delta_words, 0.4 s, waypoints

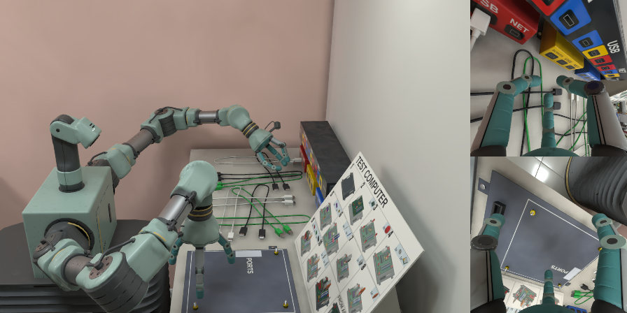R -81 722 960, 0 100 0, -2 0 100, 142, tips 0 -82 147, 71 41 147, -71 41 147. L 167 746 1607, 68 59 -43, 48 -81 -34, 30, tips 0 23 146, 20 -11 146, -20 -12 147. Base. Camera 805, 0 41 91, 100 0 0

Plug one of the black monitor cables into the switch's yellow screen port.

R right 0 L left 22 up 4 near 11 tipnear 1 cw 31 tipleft 1 close 1t500500500i500500500m500500500 B500500500
